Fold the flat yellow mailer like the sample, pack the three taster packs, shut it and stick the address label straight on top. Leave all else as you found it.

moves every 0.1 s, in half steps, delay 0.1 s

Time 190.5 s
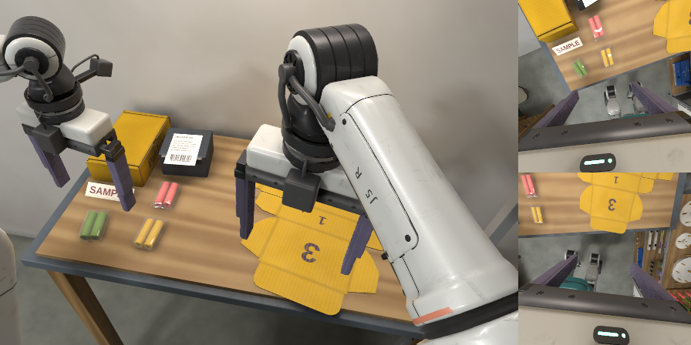C545 R517606320500600500593500463128e539562252 L435624358500600500593500463128e365570335

hold
R500496500 L500496500
R500486500e500486500 L500486500e500486500
R500474500e500470500 L500472500e500470500
R500462500e500460500 L500462500e500460500
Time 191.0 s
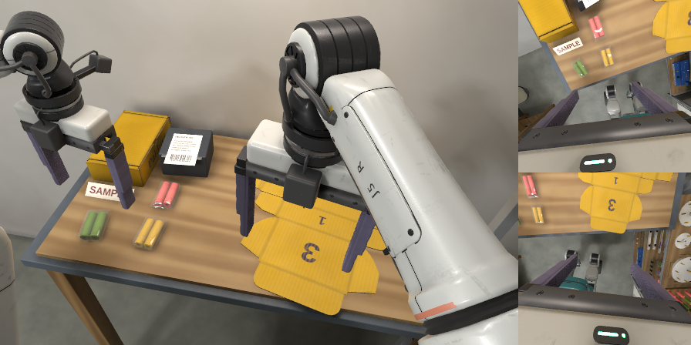C545 R517603320500600500593500463128e539561252 L435622358500600500593500463128e365569335

R500452500e499458502 L500454500e500458500
R500446500e497456503 L500448500e503456499
R500454500e497458501 L500452500e503458499
R500460500e500460500 L500458500e500460500
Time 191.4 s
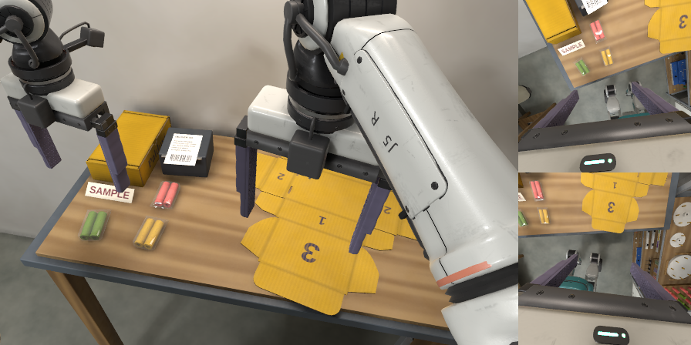C545 R517593320500600500593500463128e538551252 L435611358500600500593500463128e365559334

R500462500e500460500 L500462500e500460500
R500462500e500460500 L500462500e500460500
R500462500e500460500 L500462500e500460500
R500460500e500460500 L500460500e500460500
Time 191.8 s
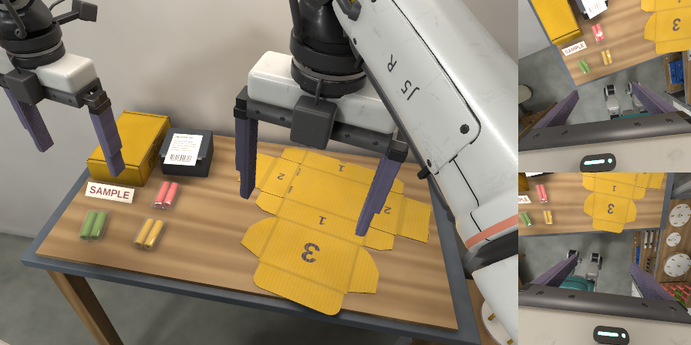C545 R517584320500600500593500463128e538542252 L435602358500600500593500463128e365550334

R500460500e500460500 L500460500e500460500
R500462500e502460501 L500462500e500460500
R500462500e502460501 L500462500e500460500
R500464500e503460499 L500464500e499462502
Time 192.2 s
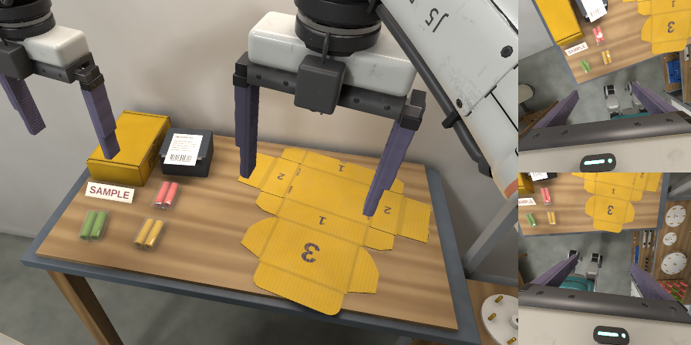C545 R517575320500600500593500463128e538533252 L435593358500600500593500463128e365541334

R500474500e503464497 L500474500e497464503
R500488500e503478497 L500488500e497480501
hold
hold
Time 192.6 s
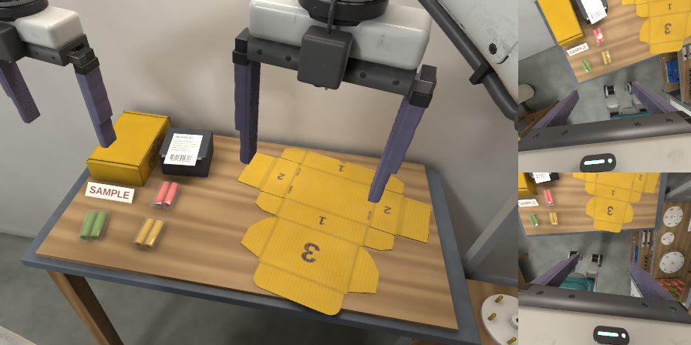C545 R517570320500600500593500463128e539526252 L435589358500600500593500463128e365534335

hold
hold
hold
B505500504
B518500514
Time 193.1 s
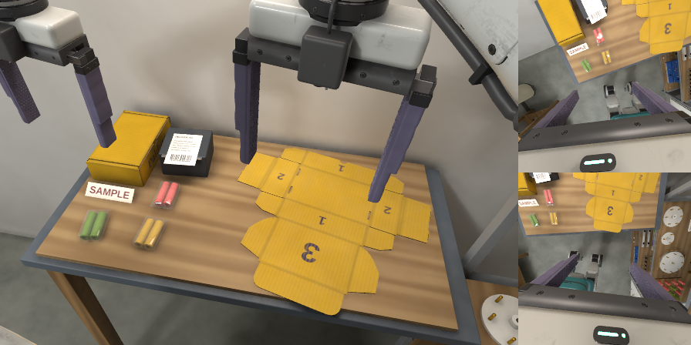C545 R517570320500600500593500463128e539526252 L435589358500600500593500464128e365534335

B533501525
L501504509 B546501534
B553502540
R499500502 L499500502 B555502542
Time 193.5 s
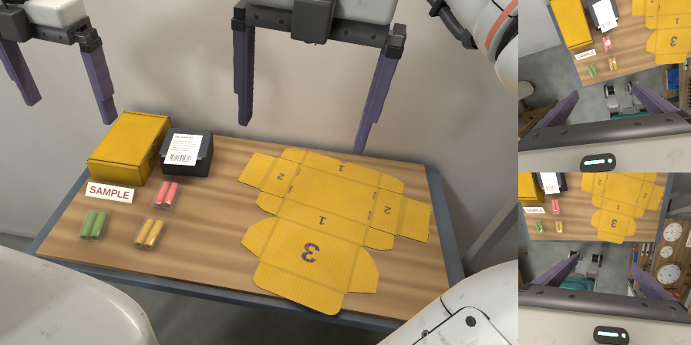C545 R516570342500600500596500471128e543526271 L431589373500600500596500472128e363534342

B551502539
B542501532
B529501522
B514501511
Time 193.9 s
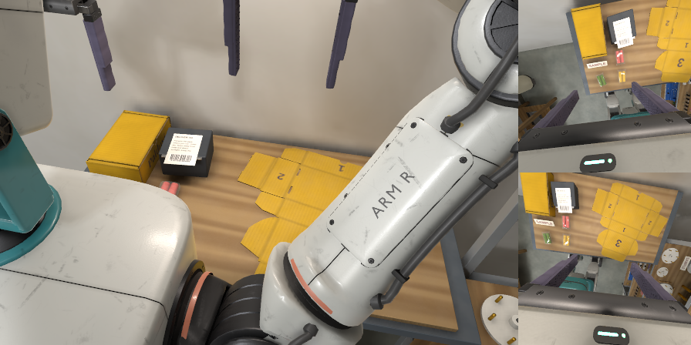C545 R512571372500600499598500482128e546526306 L423589393500600500598500482128e359534354

hold
hold
hold
hold
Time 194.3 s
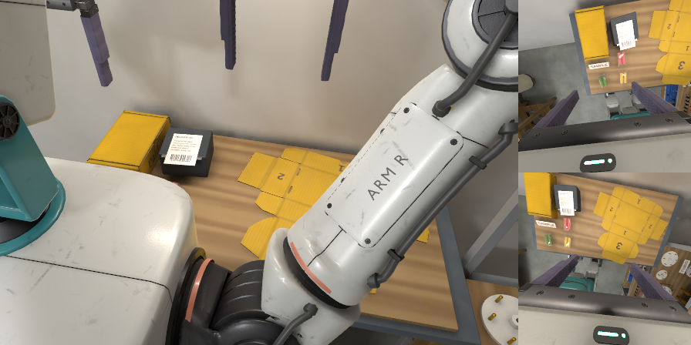C545 R511570373500600500599500483128e546526311 L422588393500600500599500483128e358534356

hold
hold
R465550525496522522500e527530529 L523538496483474470472
R429602553492544544500e547556552 L545574493469448441500
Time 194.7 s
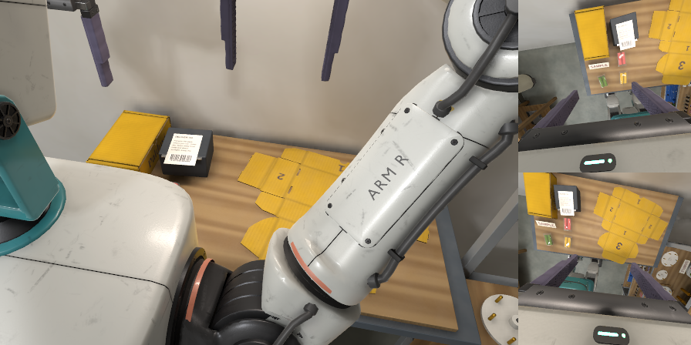C545 R510571374498600500598502481128e546526311 L423589393503600499599497486128e358534356

R412620563484558554500e553572552 L549574499462440437500
R408612553478568558500e549572542 L548552498458438442500
R416598541475570557500e543564529 L543534499456436445500
R426586539470570553500e535558520 L536524507453434448500
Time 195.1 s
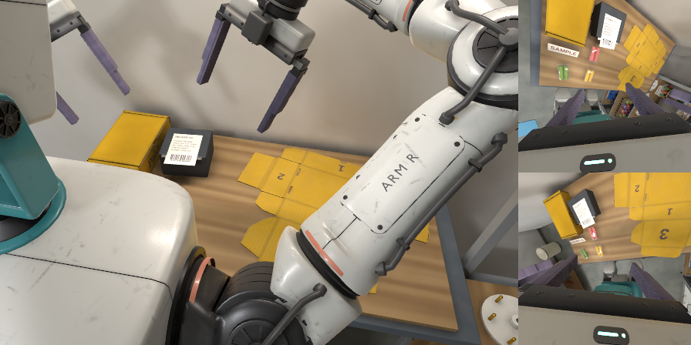C545 R491597386458591497572531438128e556540322 L434604393552584484582457537100e341550358

R435580538465572549500e536564518 L525518518450434451500
R444576535459574547500e537570514 L514514525449434453500
R458570533456574543500 L503512531450436458500
R469570531453572540500 L493512536448438461500
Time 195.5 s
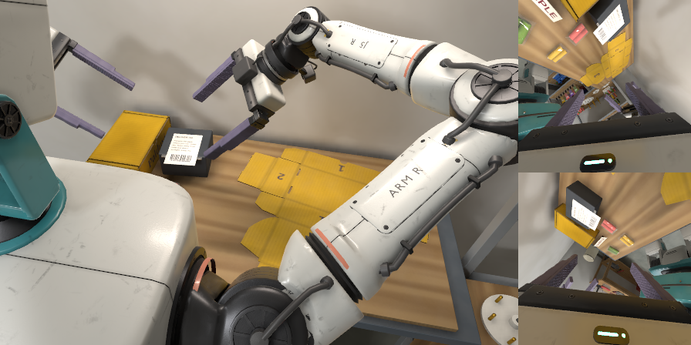C545 R477614394429570505516523404128e563553327 L439608397584553493533459585100e327566352

R481572529450572537500e527560502 L482514542446436463500
R491568529448574536500 L477512549442436461500
R498536540447572538500 L485482558436442459500
R502502552449570541500 L490454567434448458500
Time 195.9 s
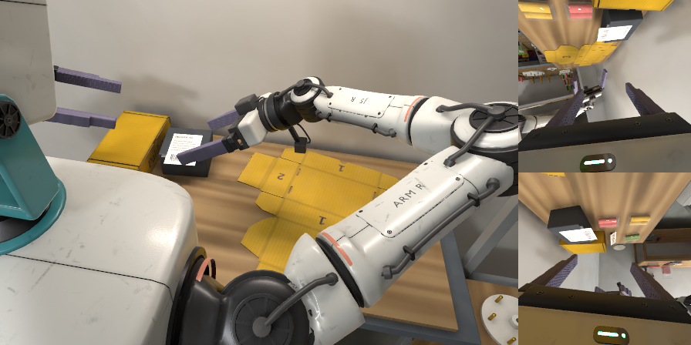C545 R473629400419554524461482410128e569565327 L435610407594528520479500598100e318578343

R508482559450566541500 L489454570436454459500
R514472561452562542500 L486464567438456460500
R522474562450562543500 L488472560440462461500
R523476560448560547500 L497476548446470463500
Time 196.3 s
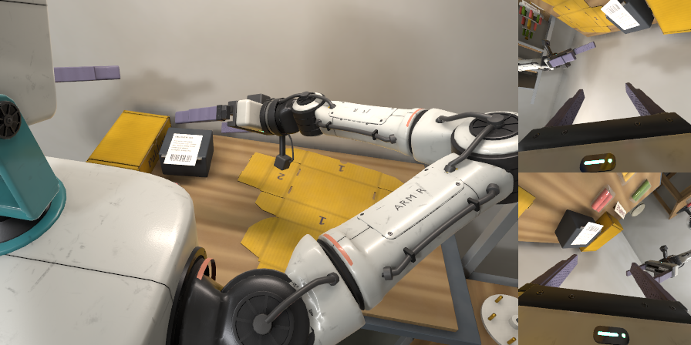C545 R476624414422542546438436453128e570568327 L432600422589514543457554572100e318580342

R494466551449550556500 L504474540456476464500
R462452539455540564500 L506470534463480463500
R463446535460534566500 L496470535465480461500
R481442534462530567500 L482470536467480462500
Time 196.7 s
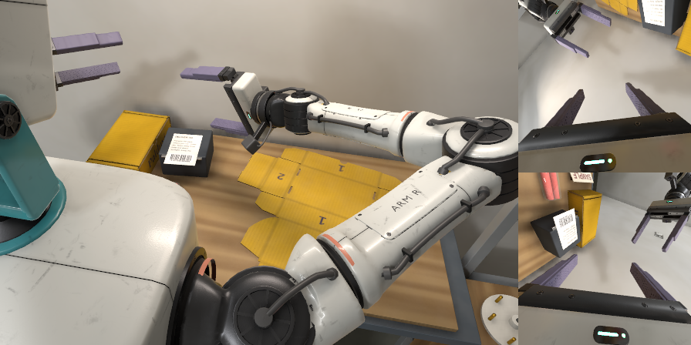C545 R472616424425529560467406504128e570572329 L433595431584506555468586540100e319584345

R505440534464530568500 L469472538469478463500
R521442536464530568500 L457476540471478464500
R540448536463530570500 L444478541471476464500
R558450539465530570500 L428480544470474461500
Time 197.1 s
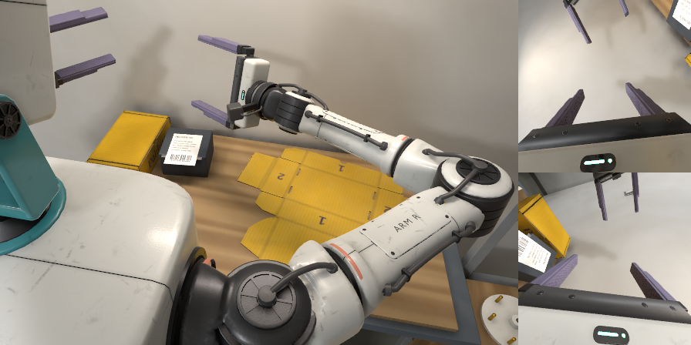C545 R474603432430510571522409535128e572588329 L425590439574498567490599514100e319595345

R578458538465532572500 L427500541460472457500
R595470537462534573500 L442536536442474455500
R594496533456534571500 L460568526428476452500
R574534525448532566500 L470586512421476454500
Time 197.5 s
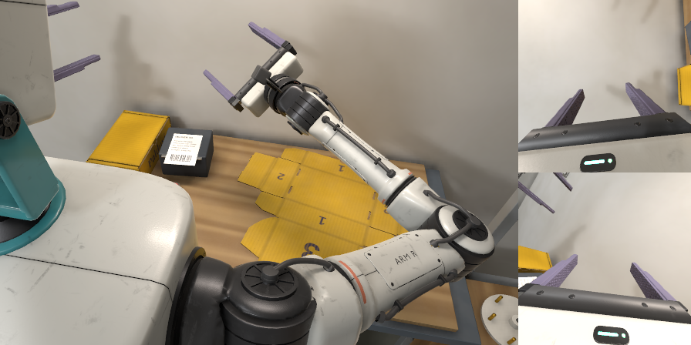C545 R492596440448501585573449545128e572607324 L411594448559505581524594477100e318601341

R552562515441530561500 L487594495419480455500
R544578503436532562500 L515592478421486455500
R544584503436536562500 L548582462423492454500
R545584517440544559500 L584564446423498454500e525522537
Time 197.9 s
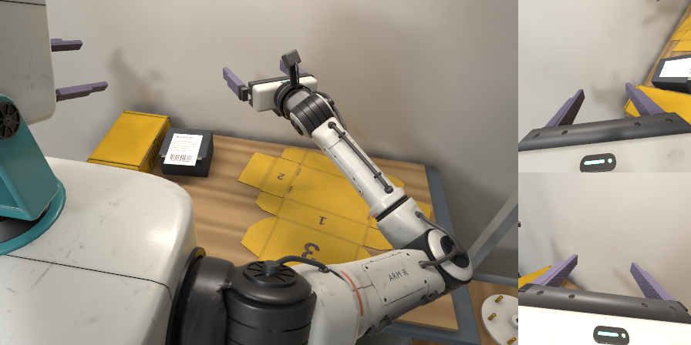C545 R504611443465522591594511534128e569618322 L411614445555534576558551436100e319603343

R540580524441550555500 L609548430421502454500e534524547
R533576514443552551500 L618536412415504458500
R525566501446556548500 L614522400415506464500
R516560491446558546500 L606510392419508472500
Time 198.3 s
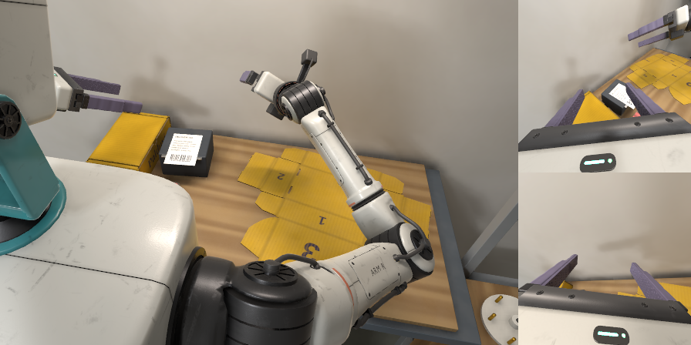C545 R512628446483552584583554483128e561624330 L435624428571552548563483425100e326608353

R507554481447560544500 L596506386420508479500
R497548469447560540500 L586508378421508488500
R490540464446562535500 L573512380426510494500e548510537
R482538468445566533500 L558520391434510499500
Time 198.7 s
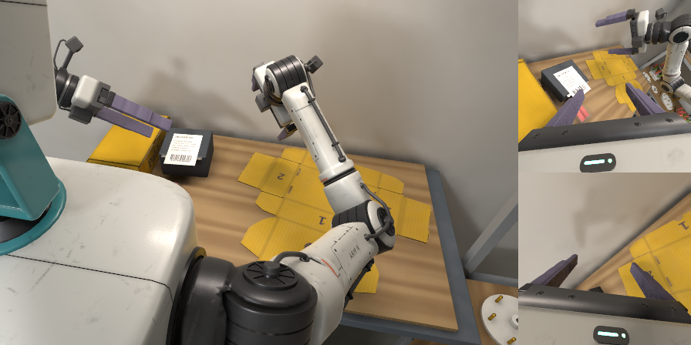C545 R513640441496579561542557429128e549624342 L456626402580559509554434448100e338613363

R473540464445568528500e431466560 L543530403444508502500
R464544453442570523500 L533536412449508505500
R463546456445568516500 L523530432462506505500
R466546477454558509500 L510514467
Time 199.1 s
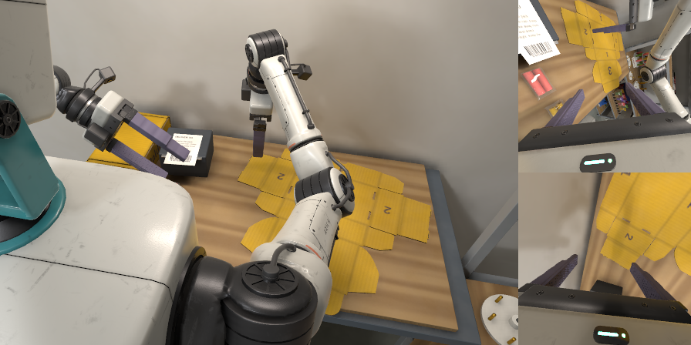C545 R506649432500598522487521403128e533618354 L465633381579558480553419476100e346617367

R475540493464544504500
R488522498480522501500 L499500502500500500500
R498506499496506500500
hold
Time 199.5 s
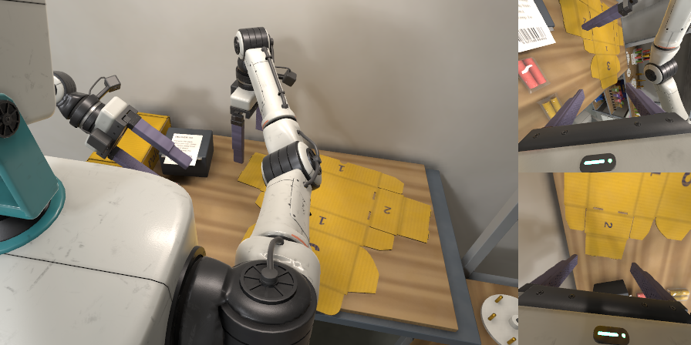C545 R502656430500600499462499408128e519610361 L466634379579557477554418480100e347618367

hold
hold
R501536503 L499500502
R501570503
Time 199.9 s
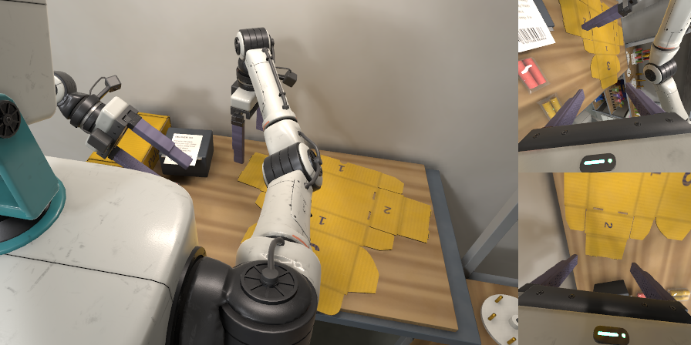C545 R502656430500600500462500408128e520611361 L466634379579557477554418480100e347618368

R501582503
R500576504
R499552502
R499524502500500500492
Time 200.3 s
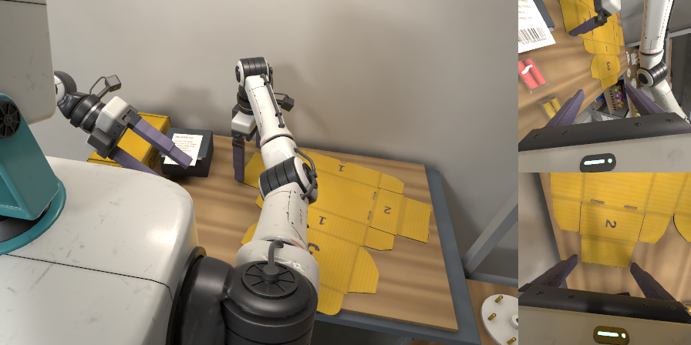C545 R502674431500600499462499408128e519617359 L466634379579557477554418480100e347618368

R500512500
R500510500
hold
R502504501
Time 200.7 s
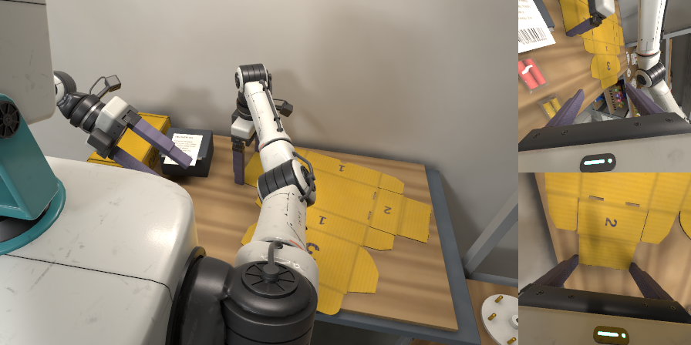C545 R502676431500600500462500408123e518618359 L466633379579557477554418480100e347618368

hold
hold
R493488478501488503500
R485472454502476505500e544538474
R475454429504468508500e558538466
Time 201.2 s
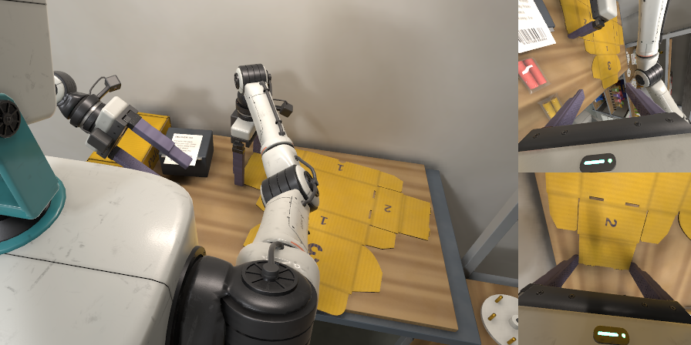C545 R501674428499600500467500406123e519620357 L466634379579557477554418480100e347618368

R467444411503460510500e569522464
R464444401500458511500e580498468
R466450396498460512500e583478473
R471450395496460511500e579462476
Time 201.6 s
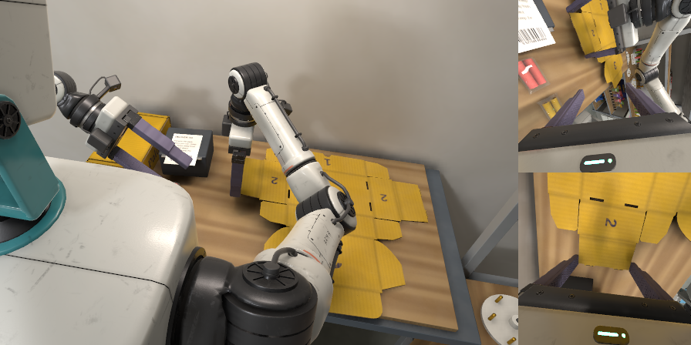C545 R494663408492600502496502400123e535625350 L466634379579557477554418480100e347618368

R478448394496458511500e577448477
R487450393494456511500e576436475
R496450392494454511500e573428472
R506450391494452511500e568420466
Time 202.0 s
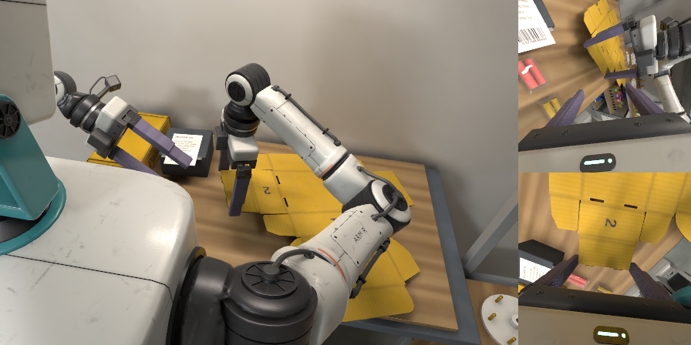C545 R490652385485599497527501404123e552615344 L466633379579557477554418480100e347618368

R520452390492450510500e564430455
R535456394491446507500e555440450
R547462398492442505500e551456444
R560474407494440504500e548472435
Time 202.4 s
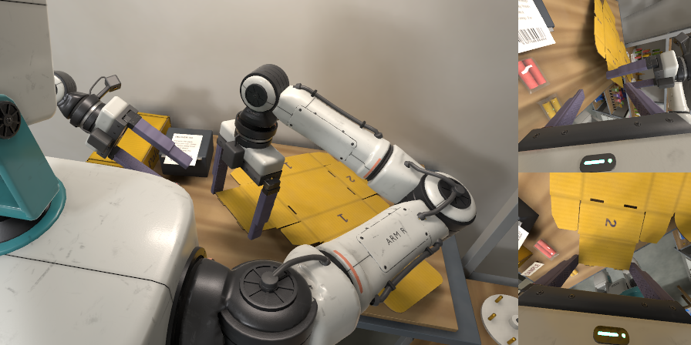C545 R496642362482598487562501422123e567600334 L466634379579557477554418480100e347618368

R574486415495440502500e545470425
R586492425496440500500e541472419
R595496435496440499500e536486415
R601502448498440499500
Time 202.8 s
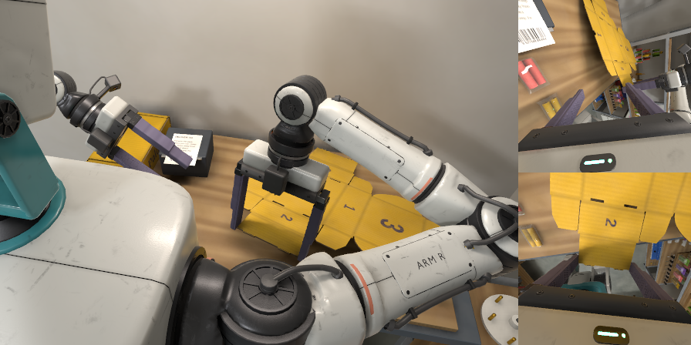C545 R513639345489597478591501458123e577594318 L466633379579557477554418480100e347618368

R605506458499440497500
R609514466501442496500
R612522475503442497500
R611528484505442498500
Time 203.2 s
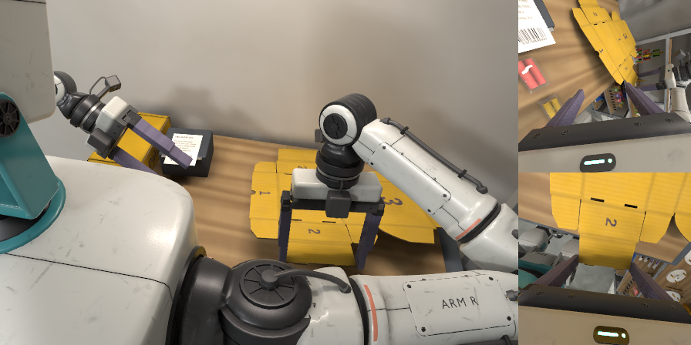C545 R537642336500597477600501503123e583591297 L466634379579557477554418480100e347618367

R606532490507442498500
R599536497508442501500
R594540501508444501500 L507504505
R581542505508448501500 L543520527500498500500
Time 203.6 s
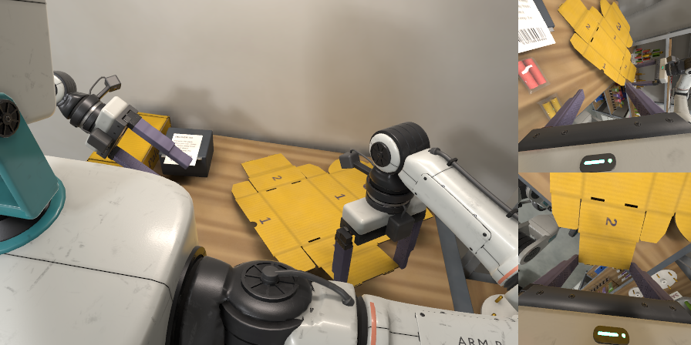C545 R559650334507598484589502546123e583586277 L466634379579557477554418480100e347618367

R569542509508450501500 L584538550500496500500
R559542513507452503500 L603546562500494500500
R546542513507454505500 L605546563500492500500
R534542513507456505500 L603546562500492500500
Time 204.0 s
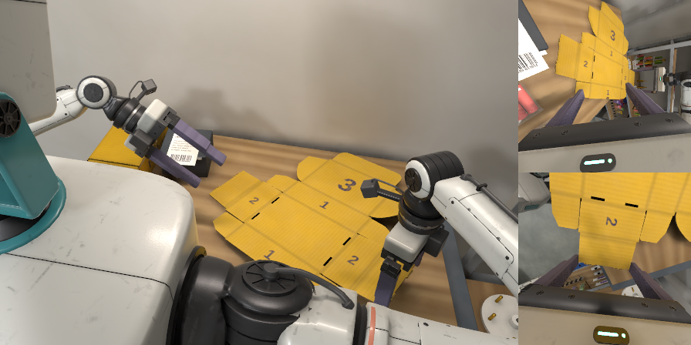C545 R573659336508599492564501577123e581582269 L484642391579557479554418482100e362622373

R525542514506458507500 L595542559503494499500
R518546521505460508500 L559526537
R514546531505460508500 L519510511502496501500
R512542532504470506500
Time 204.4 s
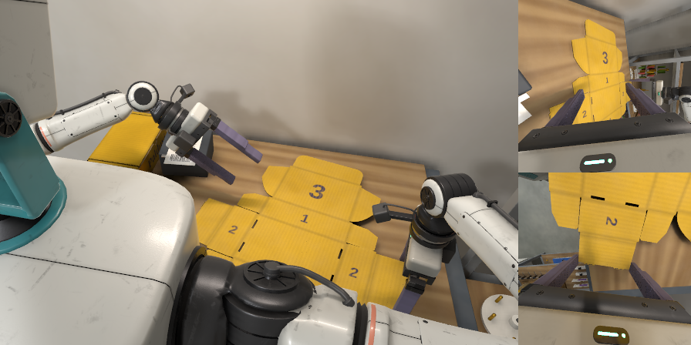C545 R579669340503600498536501593123e581582268 L500649400580557481555418483100e381623377

R509538527502482505500
R505526515501492503500
R500510504
hold
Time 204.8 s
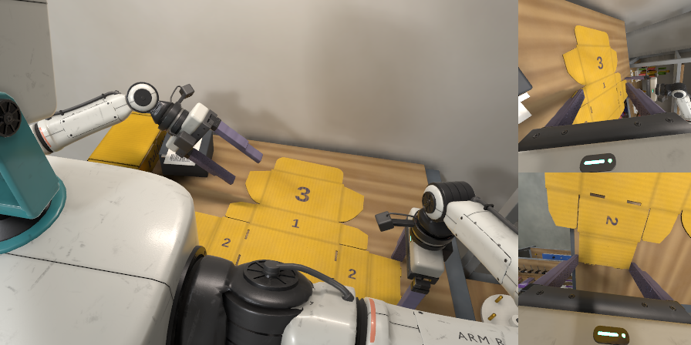C545 R580676345500600500524500597123e582585274 L500649400580558482555418483100e381623377

R500502500
L502500501
hold
R499502502 L499500502
R498502506 L498500506 B498500498
R497502514500498500500 L497500509 B497500495
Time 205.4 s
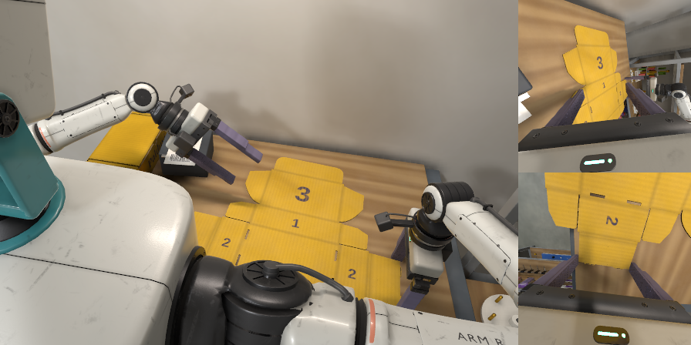C545 R580676345501600500524500597123e582585274 L500649401580557482555418483100e381623377

R497502518 L496498511500498500500 B495500492
R499502525500498500500 L495500519 B493500488
R500502530500498500500 L491500524500496500500 B491500485
R499502538500496500500 L488498527500496500500 B490500483
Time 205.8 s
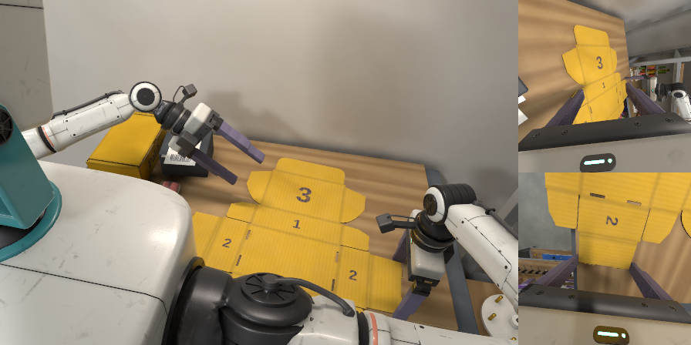C545 R581676344500600500525500597123e582588272 L502649400580557481555418482100e383623377

R495502547500494500500 L483500534500494500500 B489500482
R493502553500494500500 L480500537500494500500 B488500480
R494502557500494500500 L479500539500492500500 B487501479
R493502559500494500500 L476500542500492500500 B487501478
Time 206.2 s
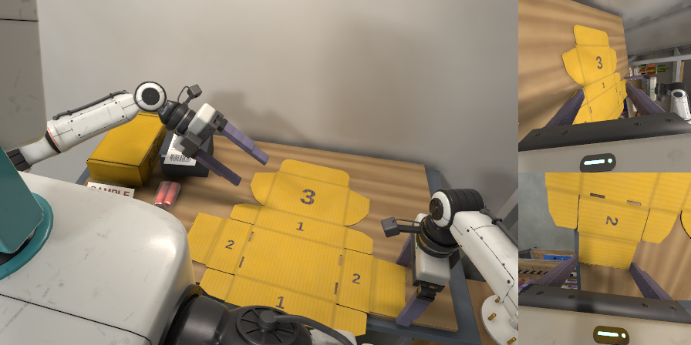C545 R582676341500600500527500596123e581594267 L504649399579557480554418482100e386622375

R490502562498492499500 L474502541500492500500e481492506 B488500479
R491502563498492499500e500518564 L474500541500492500500 B488500480
R490502562500492500500 L475500540500492500500 B489500481
R491502559500494500500 L473500537500492500500 B490500482
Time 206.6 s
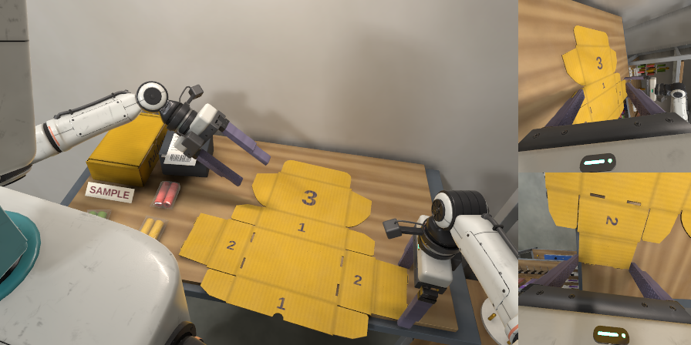C545 R583676341500600500527500596123e579598267 L504649399579557479554418482100e387621374

R488502555500494500500 L475504533500492500500 B491500485
R490502550501494498500 L476502530500494500500 B492500488
R488502543500494500500 L478500524500494500500 B494500491
R488502532500494500500 L480500518500494500500 B497500494
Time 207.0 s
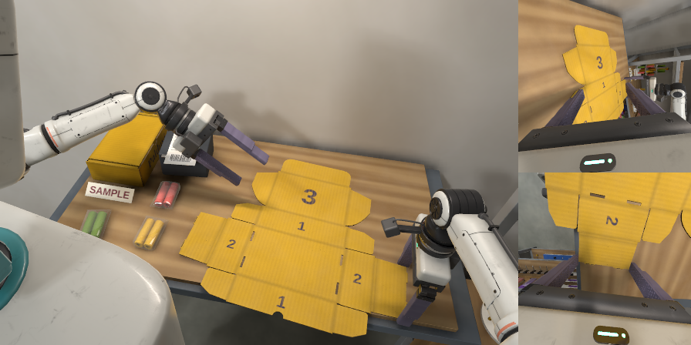C545 R582676342501600500527500596123e577601267 L503649399580557480554418482100e387621373

R488502527 L485502512
R491502518500496500500 L486502508500498500500
R493502512 L490500505500498500500
L495498502
